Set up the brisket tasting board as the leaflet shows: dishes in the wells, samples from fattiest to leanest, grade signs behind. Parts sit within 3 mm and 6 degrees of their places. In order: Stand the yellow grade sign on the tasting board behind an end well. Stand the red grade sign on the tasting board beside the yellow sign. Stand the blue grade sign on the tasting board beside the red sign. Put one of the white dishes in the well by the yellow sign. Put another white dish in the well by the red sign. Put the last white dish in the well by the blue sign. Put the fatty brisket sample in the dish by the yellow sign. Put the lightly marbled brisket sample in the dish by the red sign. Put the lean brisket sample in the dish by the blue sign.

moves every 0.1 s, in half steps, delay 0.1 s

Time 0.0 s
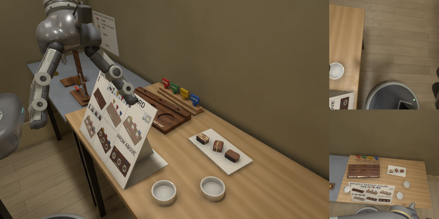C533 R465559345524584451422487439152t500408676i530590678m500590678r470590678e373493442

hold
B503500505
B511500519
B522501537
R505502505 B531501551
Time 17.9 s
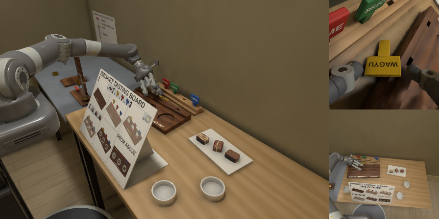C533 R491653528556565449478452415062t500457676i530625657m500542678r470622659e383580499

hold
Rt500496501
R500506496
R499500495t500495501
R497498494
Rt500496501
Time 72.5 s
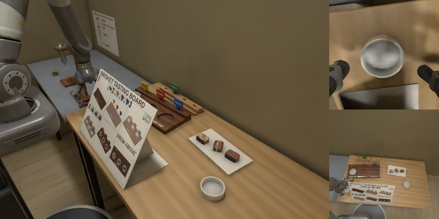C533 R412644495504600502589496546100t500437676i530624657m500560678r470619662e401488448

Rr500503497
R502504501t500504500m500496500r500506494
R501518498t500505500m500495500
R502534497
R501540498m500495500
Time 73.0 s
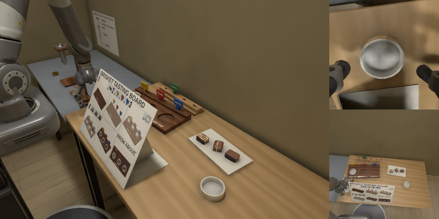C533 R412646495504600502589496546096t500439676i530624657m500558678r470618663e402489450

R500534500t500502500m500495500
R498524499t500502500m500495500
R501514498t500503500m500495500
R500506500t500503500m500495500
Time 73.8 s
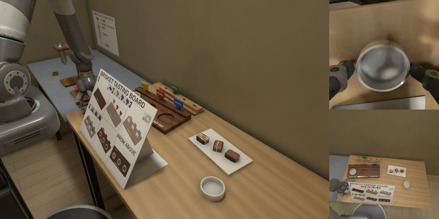C533 R413654495504600502589496546079t500445676i530624657m500548678r470619662e403494457

Rt500501500m500498500
Rt500503500i500498502m500493499r500504496
Rt500506500i500493506m500487499r500501500
Rt500507499m500486498r500496503
R500496500t500509499i500492506m500487498r500494505
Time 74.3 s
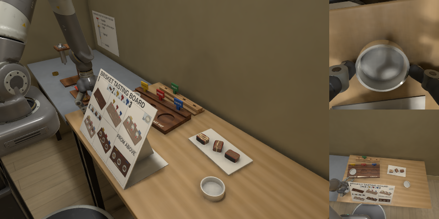C533 R413654495504600502589496546075t500447676i530623659m500546678r470618663e403494457

R500494500i500492506r500492506
R500488500i500492506r500492505
R502478501i500492505m500487498r500494504
R509462505500506500500i500492505r500494504
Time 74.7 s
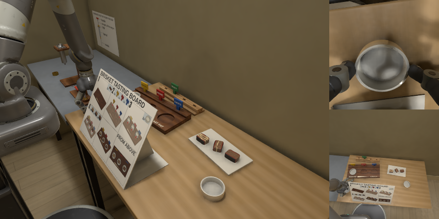C533 R412653495504600502589496546074t500447676i530613666m500545678r470611668e403493456

R520448509500514500500i500492505r500493504
R544434523500526500500i500492505r500495503
R569430536500538500500i500492505
R590442536500546500500i500493503r500497501
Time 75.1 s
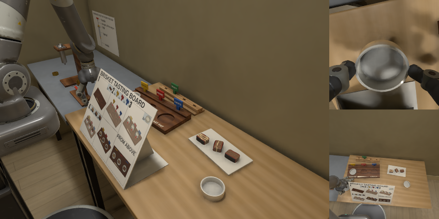C533 R418642498504600502593496536074t500447676i530604672m500545678r470603673e402488448

R603460530499550502500e531506495
R610482513500552500500e540516507
R614502499500552500500i500498501r500496502
R615514489500552500500
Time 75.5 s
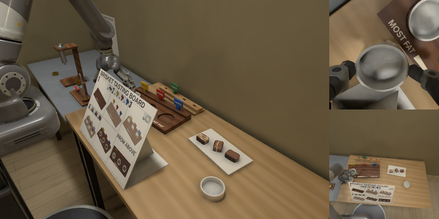C533 R443633504504600500600496494074t500447676i530596675m500545678r470600674e411490447

R614522483501552498500
R612528482501548498500
R608532482501542498500
R590540485499530497500
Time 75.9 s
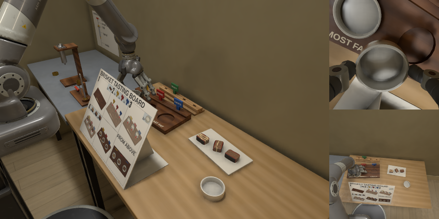C533 R465638501503600498592497461074t500447676i530595676m500545678r470597676e419496451

R564544489499518497500
R534534494501508498500
R508518498
hold
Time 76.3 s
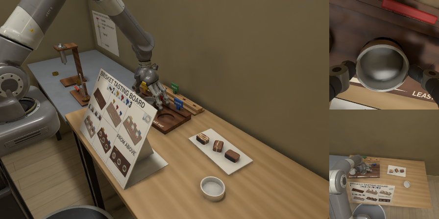C533 R479646498503600497584496446074t500447676i530595676m500545678r470596676e428504455

R497502501
hold
hold
hold
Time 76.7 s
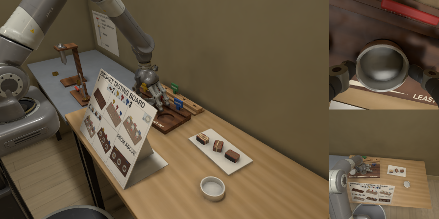C533 R479647498503600498584496446074t500447676i530595676m500545678r470596676e429504455

R499500497
R501502498
R501504498
R500508500
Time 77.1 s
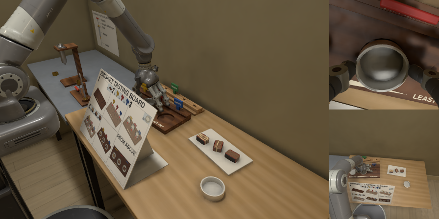C533 R480648498503600498584496446074t500447676i530595676m500545678r470596676e429504455

R500512500
R500514500
R500510500
R500504500
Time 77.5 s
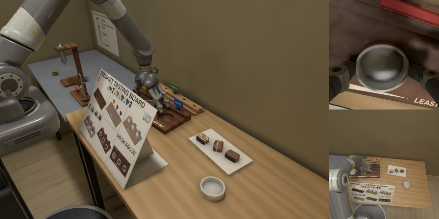C533 R480651498503600498584496446074t500447676i530595676m500545678r470596676e430506456

R500502500
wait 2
Rt500507500m500490499r500499500
R500498500t500502500m500497500
R500496500t500499500m500501500r500501500
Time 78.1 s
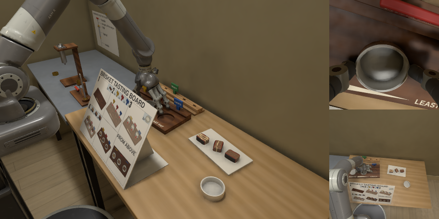C533 R480651498503600498584496446074t500448676i530595676m500545678r470596676e430506456

R500492500t500498500m500502500r500501500
R500484500t500498500m500503500
R500474496t500497500m500504500
R507466483t500488500i500514492m500514500r500513492
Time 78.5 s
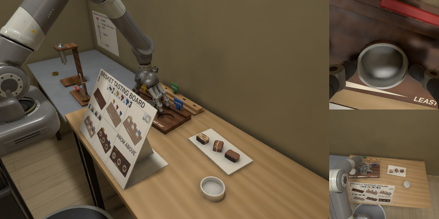C533 R479649498503600498584496446079t500446676i530595676m500548678r470597676e429505456

R516462468t500491500i500520489r500520487
R530470441t500494500i500520488r500520487
R539480417i500517488r500516488
R547490404i500511491r500510493
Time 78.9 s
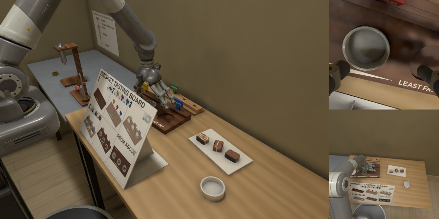C533 R484641488504600498584496446100t500438676i530614666m500560678r470615664e428500450

R548496403i500508493r500507495
R547498404r500504497
R547498407
R546498406i500501499
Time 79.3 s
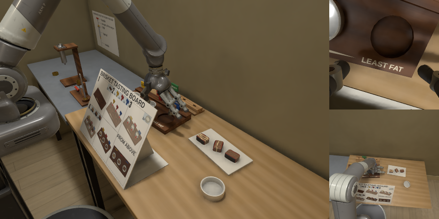C533 R495640467503600498584496446100t500437676i530623658m500561678r470624658e433497439

R547498404500502500500t500499500e526498448
R547496404500508496500
R547496404501514494500i500501500
R546498406502522492500
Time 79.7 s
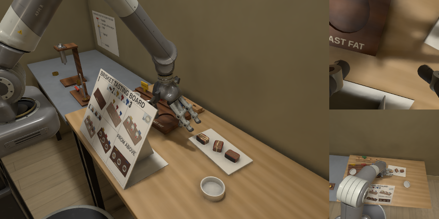C533 R505640446505600499582495443101t500437676i530624657m500561678r470624658e439497428

R546498406502528489500
R543498407503532488500
R542498409505532487500
R541498410506534485500
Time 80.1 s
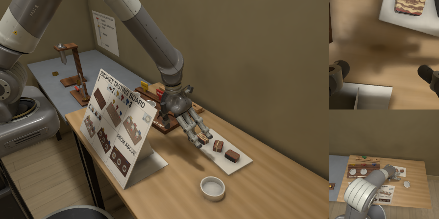C533 R515639425512599499567491427101t500437676i530625657m500561678r470624658e441496420

R542500413506534485500
R540498415508532486500
R539498414510532487500
R541498410510532487500
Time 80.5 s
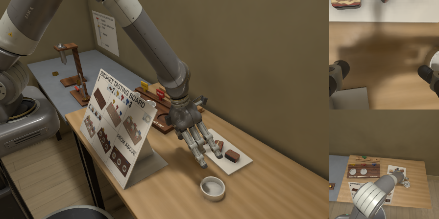C533 R524639406522597501546490412101t500437676i530625657m500561678r470624658e444497411

R544498410510532487500
R545500408509530489500
R543506407509526489500
R539518421508518491500
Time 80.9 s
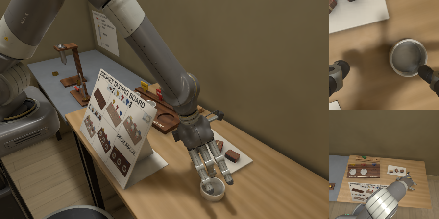C533 R534639385531595501523494403101t500437676i530625657m500561678r470624658e447499400

R529528438504512493500e522528446
R515524470e517520466
R505514491
hold
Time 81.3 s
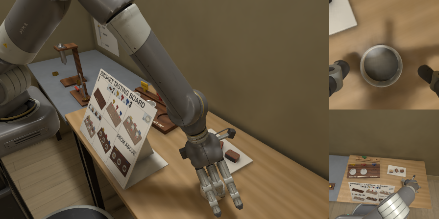C533 R539644374534594502515496401101t500437676i530625657m500561678r470624658e452504389

hold
hold
R497520501t500504500m500496500
R496538502t500505500m500495500
R499542502
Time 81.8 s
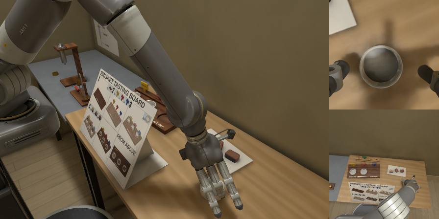C533 R539646375535594502515496401100t500437676i530625657m500561678r470624658e453506388

R500534500m500495500
R500522500t500502500m500495500
R499514502m500495500
Rt500502500m500495500
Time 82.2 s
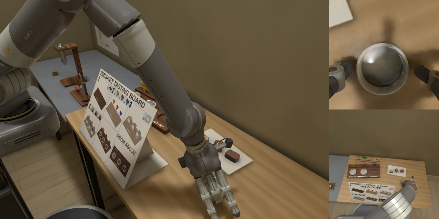C533 R539654375534594502515496401090t500441676i530625657m500555678r470624658e456510386

R500502500t500503500m500495500
R500500500t500503500m500495500
Rt500504500m500495500
Rt500504500m500495500
Rt500505500m500499500
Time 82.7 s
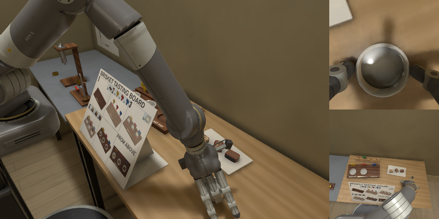C533 R539655375535594502515496401079t500445676i530625657m500547678r470624658e457510386

Rt500505500m500501500
Rt500502500i500499501m500496500
Rt500504500i500497503m500490499r500498502
R500498500t500506500i500492506m500484498r500493506
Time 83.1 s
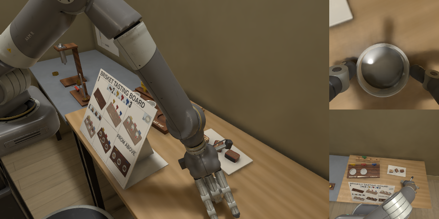C533 R539655375535594502515496401077t500447676i530625657m500547678r470624658e457510386

R500494500i500491507m500486498r500490508
R500486500t500508499i500492506m500486498r500491507
R498478503t500509499i500492506m500487498r500492506
R497466517i500492505r500492505
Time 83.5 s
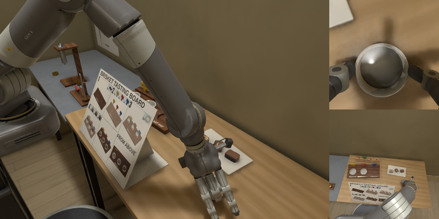C533 R539653375535594502515496401075t500447676i530615665m500545678r470614665e456510386

R493460535500498500500i500492505r500492505
R487466566500494500500i500492505r500493505
R482478594502490501500i500492505r500492504
R480488606499488502500i500492505r500495503
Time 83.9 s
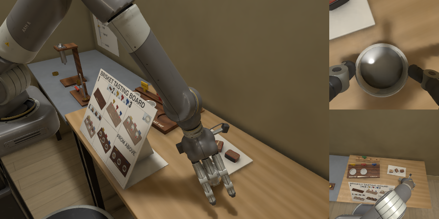C533 R537645386535594503519496402074t500447676i530606671m500545678r470607671e452504392

R480492606499488502500i500493504r500499500
R480494606500488500500r500497501
R481494605500486500500
R476496604500486500500
